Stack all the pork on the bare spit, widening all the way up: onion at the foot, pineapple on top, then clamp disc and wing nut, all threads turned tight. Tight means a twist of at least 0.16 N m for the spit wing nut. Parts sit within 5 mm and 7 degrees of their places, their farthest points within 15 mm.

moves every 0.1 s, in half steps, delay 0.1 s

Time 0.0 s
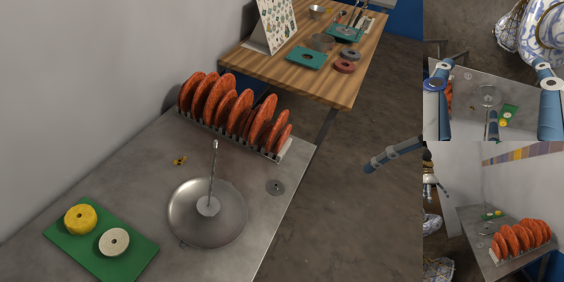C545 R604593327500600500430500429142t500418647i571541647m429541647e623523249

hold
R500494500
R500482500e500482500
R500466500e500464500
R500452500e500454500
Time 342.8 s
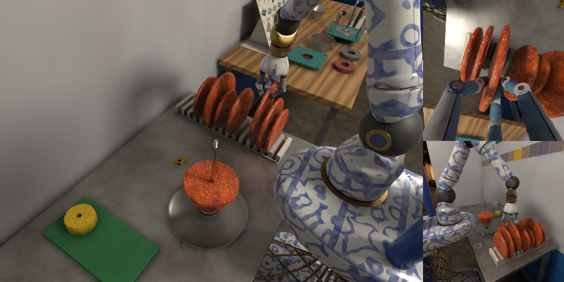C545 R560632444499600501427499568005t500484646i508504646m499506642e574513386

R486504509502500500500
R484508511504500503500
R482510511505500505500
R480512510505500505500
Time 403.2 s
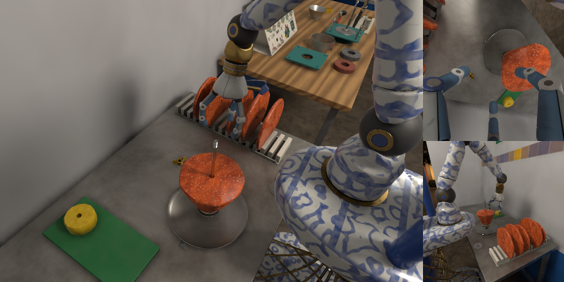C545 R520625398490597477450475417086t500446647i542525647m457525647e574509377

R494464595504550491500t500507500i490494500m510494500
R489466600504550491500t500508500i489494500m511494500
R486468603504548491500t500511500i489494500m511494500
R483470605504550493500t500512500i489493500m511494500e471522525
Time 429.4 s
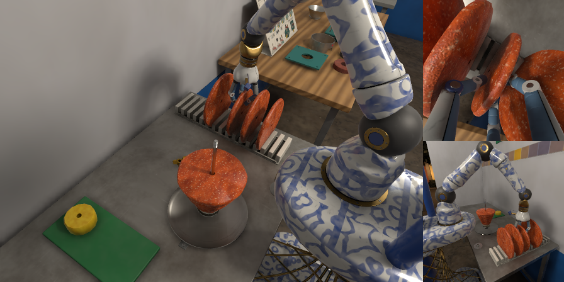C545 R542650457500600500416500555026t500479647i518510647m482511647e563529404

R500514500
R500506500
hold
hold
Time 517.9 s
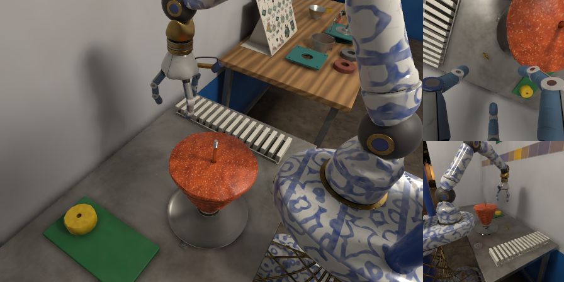C545 R489611399500600500444500417097t500443647i549528647m451528647e561516380

B499535501
B500541500
B499545500
B499550501
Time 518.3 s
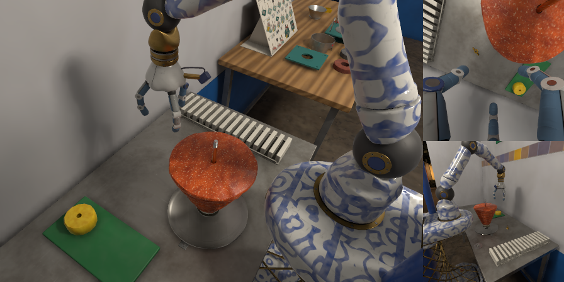C545 R481611386500600500444500417097t500443647i549528647m451528647e554516368

B499552501
B499554501
B499554501
B499553501
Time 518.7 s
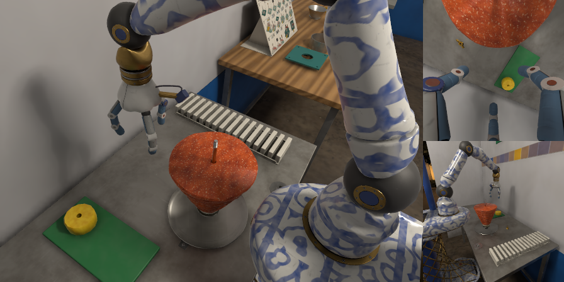C545 R469612366500600500444500417097t500443647i549528647m451528647e542516349

B499552500
B499548500
B499545501
B500540501
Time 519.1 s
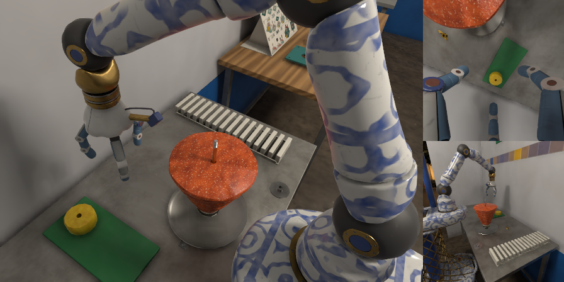C545 R459611348500600500444500417097t500443647i549528647m451528647e531516331

B500535501
B500527500
B499520500
B499513500
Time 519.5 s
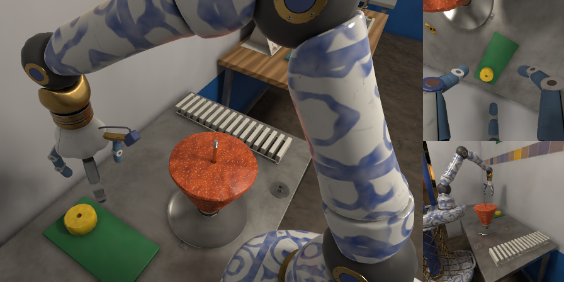C545 R451612336500600500444500417097t500443647i549528647m451528647e524516318

hold
hold
hold
hold
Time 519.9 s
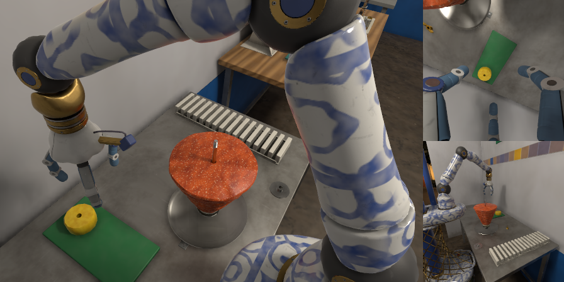C545 R450612334500600500444500417097t500443647i549528647m451528647e522516315

hold
hold
hold
R493510503
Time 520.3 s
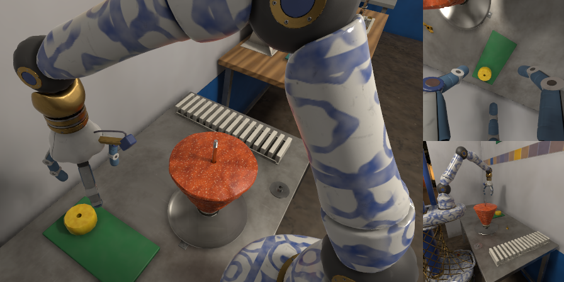C545 R450612334500600500444500417097t500443647i549528647m451528647e522516315

R484522507
R473542513
R462558517
R451572523
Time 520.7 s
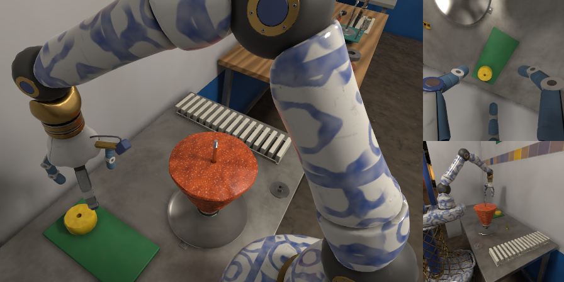C545 R446618336500600500444500417097t500443647i549528647m451528647e518519317

R442582525
R442586527
R444588526
R449590523
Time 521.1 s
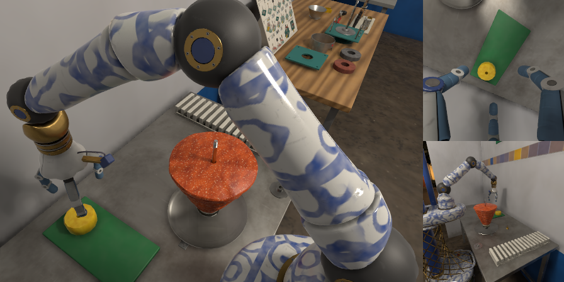C545 R435635342501600500444500417097t500443647i549528647m451528647e506533323

R451592521
R457590520502502502500
R464584515
R473572513
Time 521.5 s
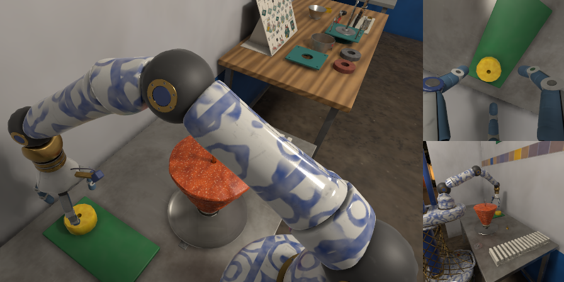C545 R425653346501600500444500417097t500443647i549528647m451528647e494550327

R482554509
R491530504
R498514502
hold
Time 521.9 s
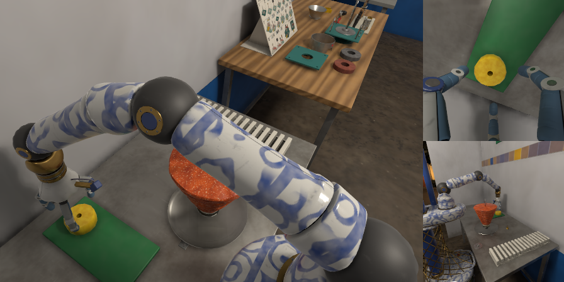C545 R422663347500600500444500417097t500443647i549528647m451528647e490561327

R500500500500500500500
hold
R500500500
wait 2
R500506502500496500500
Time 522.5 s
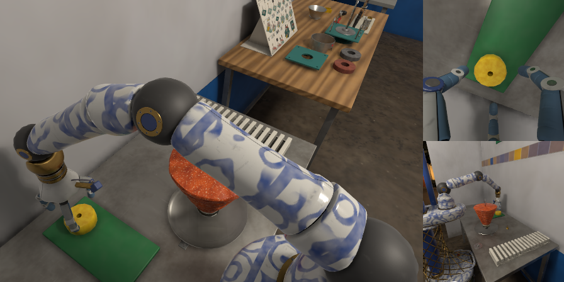C545 R422664347500600500444500417097t500443647i549528647m451528647e490562327

R501514504500490500500
R503528507500486500500
R502536509500482500500
R501540506500484500500
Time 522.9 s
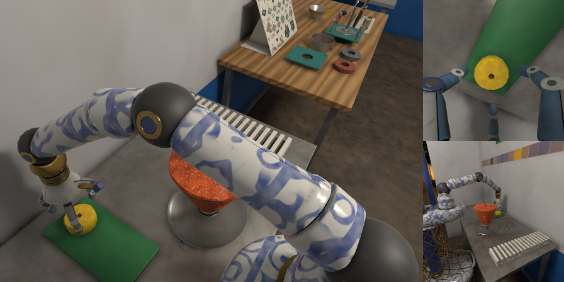C545 R422668348500600500450500413097t500443647i549528647m451528647e489564328

R501542504500488500500
R502540502
R500534500
R500524498
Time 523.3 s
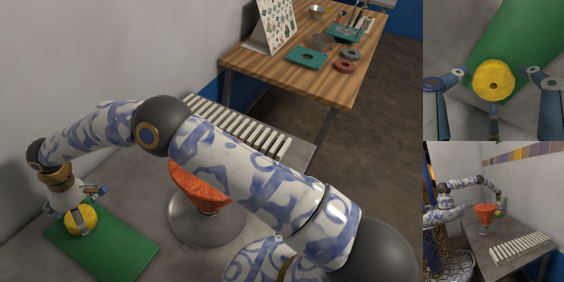C545 R422676349500600500457500410097t500443647i549528647m451528647e488570329

R500516500
hold
R500504500
hold
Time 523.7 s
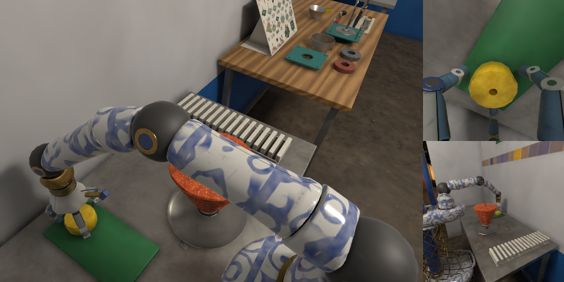C545 R422679349500600500457500410097t500443647i549528647m451528647e488573329

Rt500505500i496497500m505497500
hold
Ri496497500
Rt500502500i496498500m504497500
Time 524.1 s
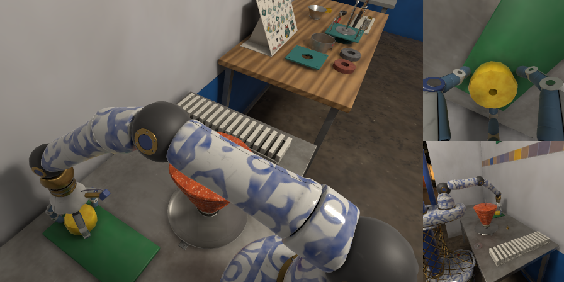C545 R422680349500600500457500410089t500447647i546526647m455526646e488573329

Rt500502500i495498500m504498500
Rt500503500i495498500m504498500
Rt500505500i496498500m504498500
Rt500505500i496497500m504498500
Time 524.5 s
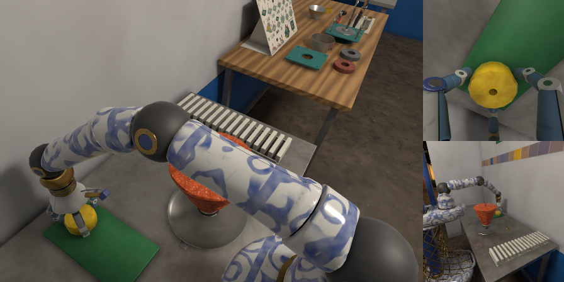C545 R422680349500600500457500410081t500450647i541524647m459524647e488573329

Rt500505500i496497500m504498500
Rt500501500i500499500m501500500
Rt500505499i494497499m507496499
Rt500510498i487493497m513492497
Rt500515498i481490496m518489496
hold
Rt500513498
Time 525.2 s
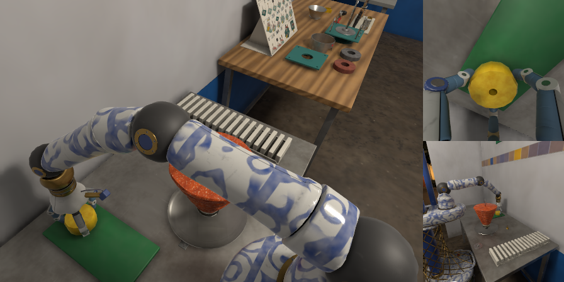C545 R422680349500600500457500410073t500455646i538522646m461522646e488574329

hold
Ri484490496
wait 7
R500494500
R500488500
R500476500
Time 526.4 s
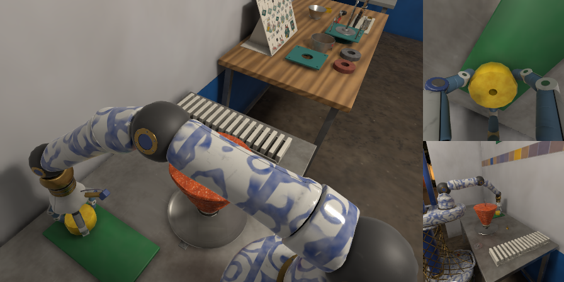C545 R422679349500600500457500410073t500455647i538522646m462522646e488573329

R502464500
R502444500
R504430501
R511414504500502500500
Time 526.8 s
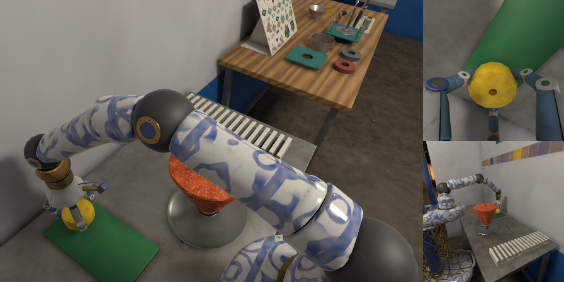C545 R422670349500600500457500410073t500455647i538522646m462522646e489568329

R523404509500506500500
R540396514500508500500
R553392519498510500500
R565392521498512500500
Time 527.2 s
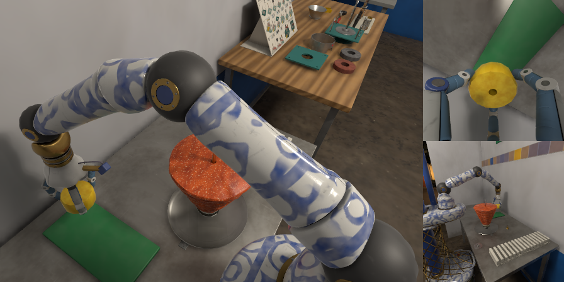C545 R428651351499600501453500412073t500455647i538522646m462522646e495552330

R573396524498514498500
R577400525500514498500i484490496m517492496
R579404526500512498500
R584404527498514498500
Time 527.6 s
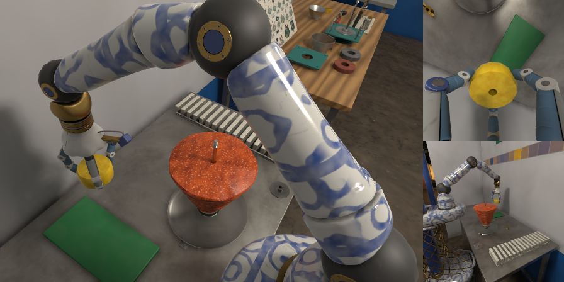C545 R443630356499600501444500417073t500455647i538522646m462522646e509533329

R588410528498514498500
R590416530498516500500
R590420530498516500500
R596424531500518498500
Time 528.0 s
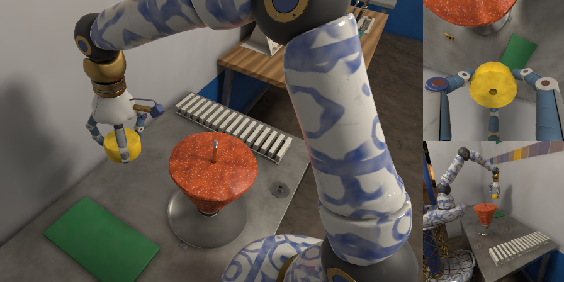C545 R462612362499600500436499423073t500455647i538522646m463523646e525519325

R599428534500518498500i483491496m516489496
R603436535498520498500
R605446537498522498500
R602464539498526498500
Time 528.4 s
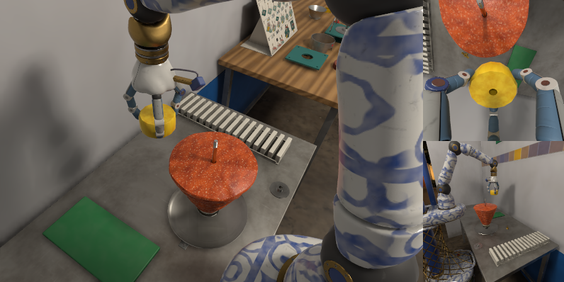C545 R483598368499600500426500433073t500455647i538522646m462522646e539511318

R593480537500526498500
R573498531500524498500
R553510523500520498500
R530514514500512498500
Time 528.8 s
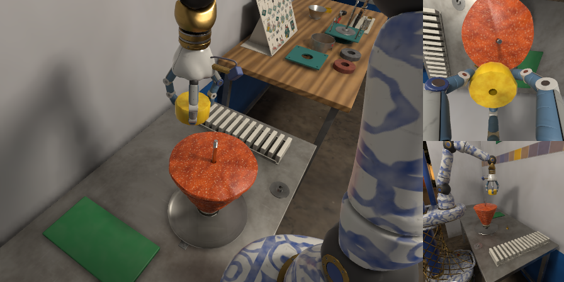C545 R500595375500600500415500447073t500455647i538522646m462522646e546507313

R513510507500506500500
hold
hold
R500498500500500498500
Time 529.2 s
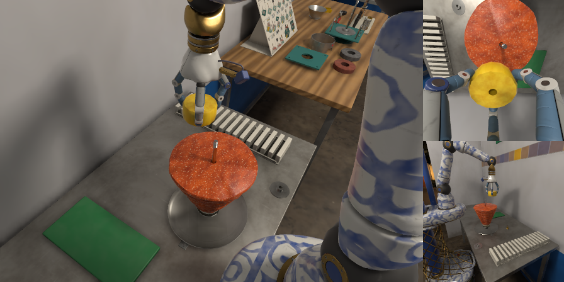C545 R503597376500600500413500451073t500455647i538522646m462522646e547507314

hold
hold
R508502491t500516497i480488495m520489495
R514504482t500521494i474484491m527486491
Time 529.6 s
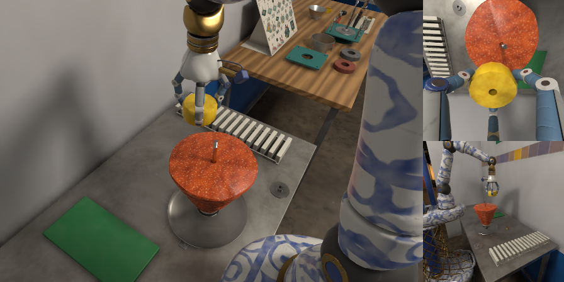C545 R503597376500600500413500451073t500455647i538522646m462522646e547508314

R525504468t500522495i473484491m528485491
R533506458
R538510452t500521495i472484491
R535512456
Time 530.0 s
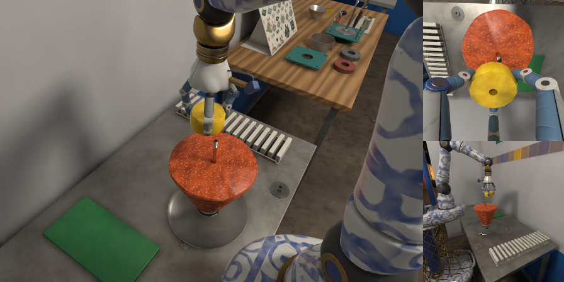C545 R508599368500600500413500451071t500456646i538522646m463522646e550505308

R524514470m527484491
R514514482
R505516493
R502516498
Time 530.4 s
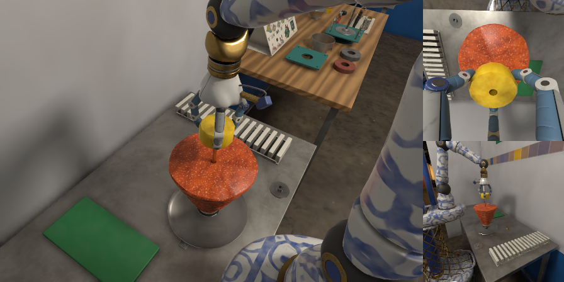C545 R513602363500600500413500451071t500456646i537522646m463522646e552504301

R500516500
R500514500
R500514500
R500516500
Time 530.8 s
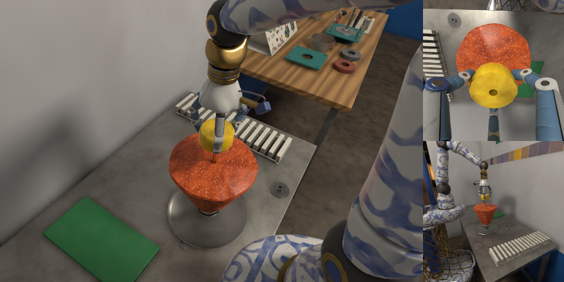C545 R513605363500600500413500451071t500456646i537522646m463522646e552504303

R500516500
R500516502
hold
hold
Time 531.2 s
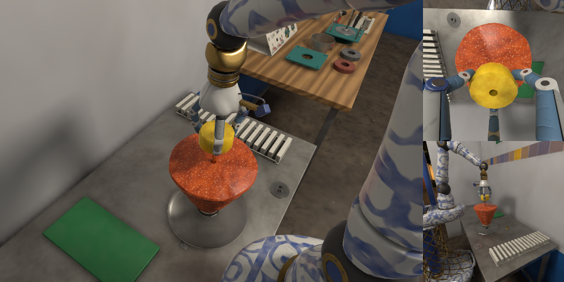C545 R513606363500600500413500451071t500456646i537522646m463523646e551504303

hold
R500518500m526482491
R500528500
R500542502
R500552502
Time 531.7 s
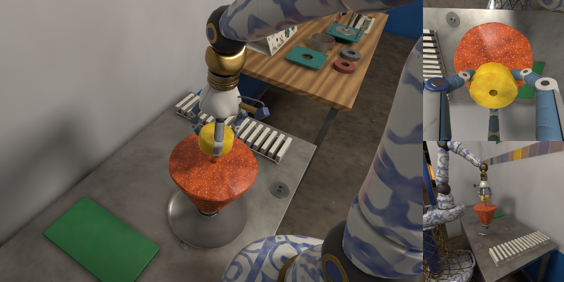C545 R513609362500600500413500451071t500456646i537522646m463522646e551504304

R500556502
R500554500
R500548500
R500542502
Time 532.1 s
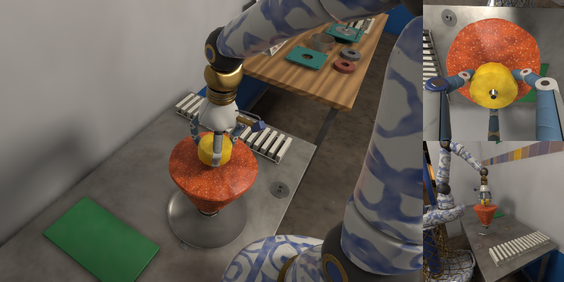C545 R513617362500600500413500451071t500456646i537522646m463522646e549506309

R500536500
R500532502
R500528502
R500524502i472486491m525482491
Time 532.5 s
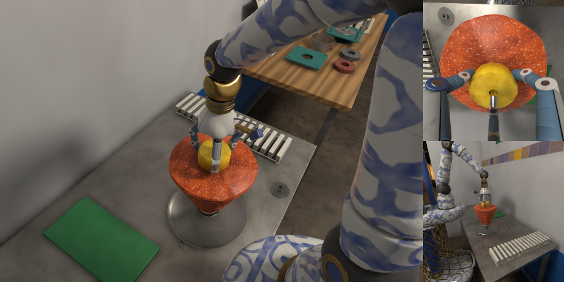C545 R513622363500600500413500451071t500456646i537521646m463522646e548507312

Ri473485491m526484491
hold
hold
R500508502t500531490i462478483m537477483
R500504500t500526493i469482488m531481488
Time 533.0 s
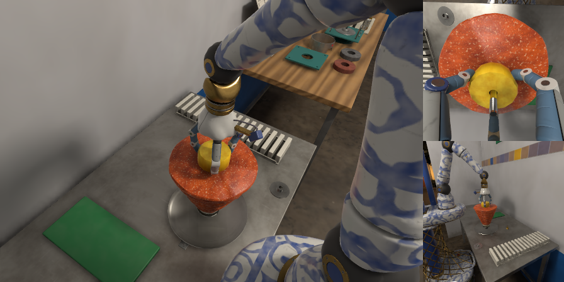C545 R513623363500600500413501451071t500455646i537521646m463522646e548507313

R500502502t500509499i489494498m511493498
R500500500500500502500t500499500i500501500m499500500
Rt500498500i501501500
R500500502t500498500i501501500m498501500
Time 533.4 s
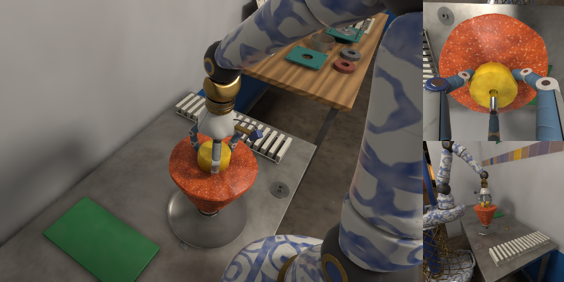C545 R513622363500600500413500451073t500455646i538522646m463523646e548507312

Rt500498500i501501500
Rt500495500i504503500m495503500
R500498500t500491500i508505500m491504500
Rt500494500i508505500
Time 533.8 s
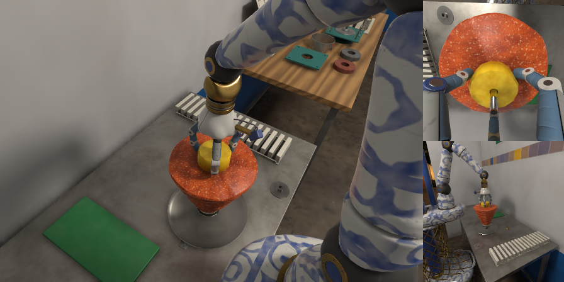C545 R513622363500600500413500451079t500451646i542523646m460524646e548507312

Ri505503500
Ri501501500
Rm499500501
R500490500
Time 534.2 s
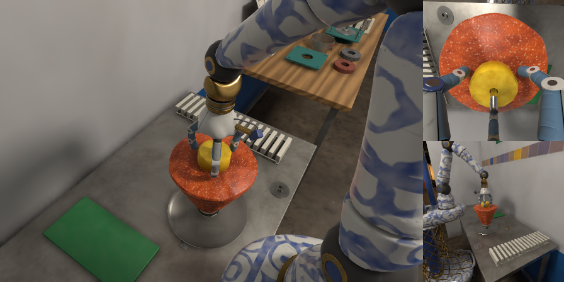C545 R513622363500600500413500451094t500445646i548528646m453528646e548507312

R500476500
R500454500
R502436500
R507426505
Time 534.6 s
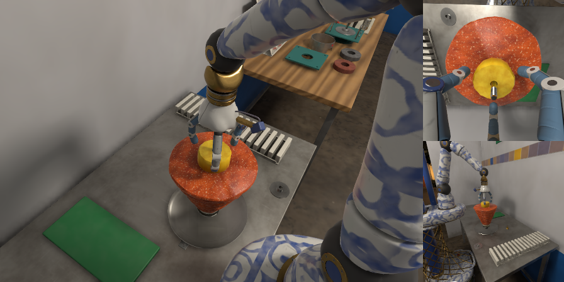C545 R513615363500600500413500451094t500446646i548528646m452528647e549506309

R516424513t500503501i497498501m502499500
R534440525498506500500t500508501i492495501m507496500
R554464537498512500500t500512500i489494500m510494499
R575498543500520498500t500511500i490494500m510494500
